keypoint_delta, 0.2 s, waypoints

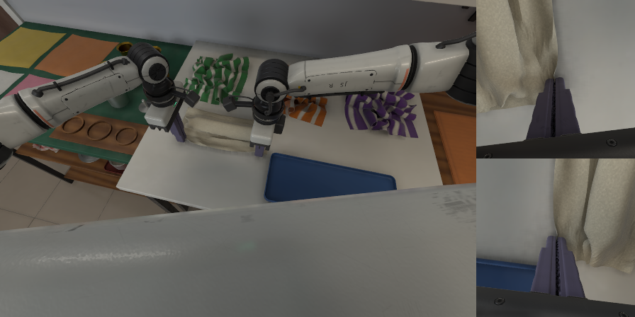R 64 524 303, 0 100 0, 23 0 97, 2. L -178 524 355, 0 100 0, -23 0 -97, 2. Base. Head -6 62. Camera 1327, 0 88 47, 100 0 0

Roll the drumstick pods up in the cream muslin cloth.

R500500496499500495501500503 L499500496500500502498500494 B500500500 E500500
